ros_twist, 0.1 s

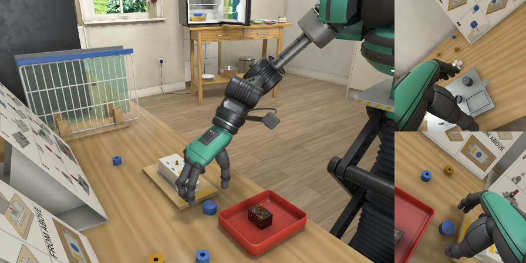R 546 -160 51, -1 1 -100, 100 -3 -1, 75, tips 15 2 124, 24 92 126, 6 92 125, -10 41 64, -22 40 58. L 456 247 210, 0 0 -100, -100 0 0, 96, tips 15 12 123, 21 -106 124, 4 -106 125, -13 -107 122, -28 -104 102. Base. Camera 849 259 420, -51 -76 -41, -83 56 -2

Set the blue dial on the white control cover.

right_twist: {linear: {x: 0.001, y: 0.007, z: -0.001}, angular: {x: 0.00, y: 0.00, z: 0.00}}
right_gripper: {position: 0.074}
right_thumb: {thumb_x: 0.000, thumb_y: 0.000, thumb_z: 0.000}
right_index: {index_x: 0.000, index_y: 0.000, index_z: 0.000}
right_middle: {middle_x: 0.000, middle_y: 0.000, middle_z: 0.000}
right_ring: {ring_x: 0.000, ring_y: -0.005, ring_z: 0.010}
right_little: {little_x: 0.000, little_y: 0.000, little_z: 0.000}
left_twist: {linear: {x: 0.000, y: 0.000, z: 0.000}, angular: {x: 0.00, y: 0.00, z: 0.00}}
left_gripper: {position: 0.096}
left_thumb: {thumb_x: 0.000, thumb_y: 0.000, thumb_z: 0.000}
left_index: {index_x: 0.000, index_y: 0.000, index_z: 0.000}
left_middle: {middle_x: 0.000, middle_y: 0.000, middle_z: 0.000}
left_ring: {ring_x: 0.000, ring_y: 0.000, ring_z: 0.000}
left_little: {little_x: 0.000, little_y: 0.000, little_z: 0.000}
cmd_vel: {linear: {x: 0.000, y: 0.000}, angular: {z: 0.00}}
